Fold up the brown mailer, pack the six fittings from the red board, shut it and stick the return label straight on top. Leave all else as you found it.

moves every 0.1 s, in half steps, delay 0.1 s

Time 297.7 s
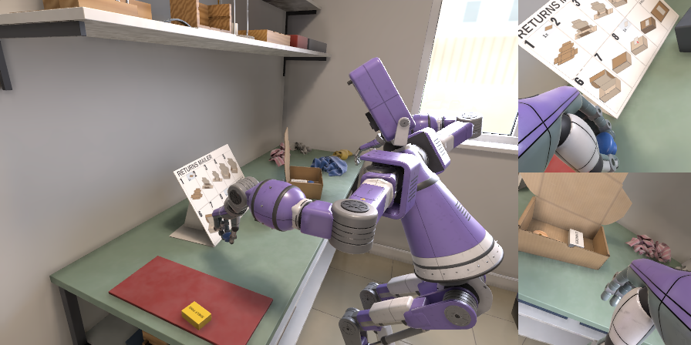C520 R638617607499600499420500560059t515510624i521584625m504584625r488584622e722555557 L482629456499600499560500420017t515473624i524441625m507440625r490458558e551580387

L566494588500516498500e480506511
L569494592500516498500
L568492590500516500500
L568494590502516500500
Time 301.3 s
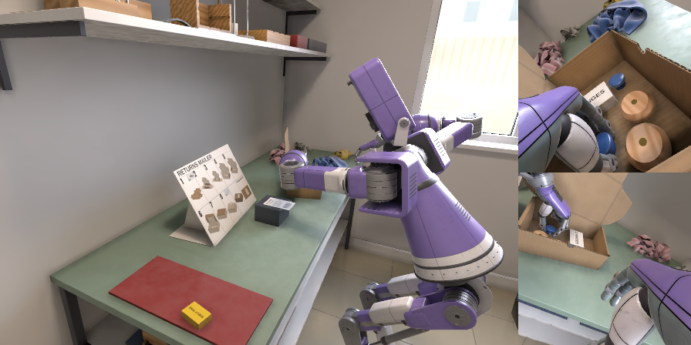C520 R638617607499600499420500560059t515510624i521584625m504584625r488584622e722556557 L556650600500600500485500401017t514472624i524441625m506440626r490458557e534596504

Lt501496499i499503499
Lt500499500i500501500m500501500
Lt500501500i500499500m500499500
Lt500501500i500498500m500498500
Lt500502500i500498500m500498500
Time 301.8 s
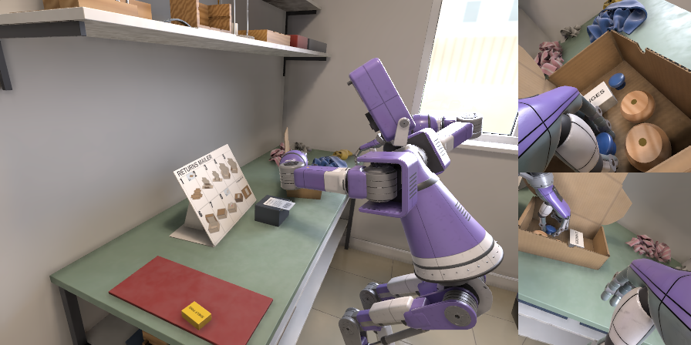C520 R638617607499600499420500560059t515510624i521584625m504584625r488584622e722556557 L556650600500600500485500401019t514474624i524440625m506439626r490458557e534596504

Lt500502500i500497500m500497500
Lt500505500i500493500m500493500r500500501
Lt501510500i500487500m500488500r500501505
Li500488500m500489500
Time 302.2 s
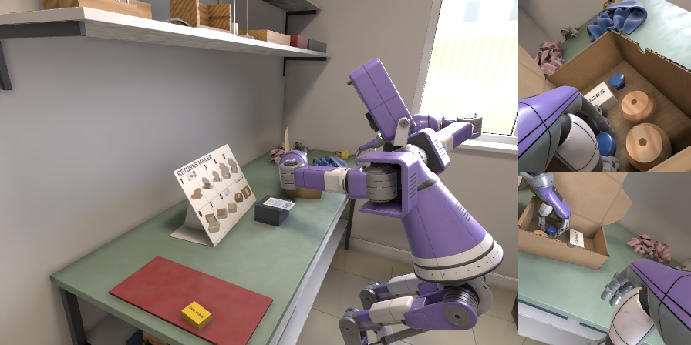C520 R638617607499600499420500560059t515510624i521584625m504584625r488584622e722556557 L556650600499600500485500401028t514477624i524435625m506434626r490458558e534596504

Lt501505500i500492500r500501506
Lt500499500m500497499r500501504
Lt500498500r500501503
L500492500t500499500r500500502
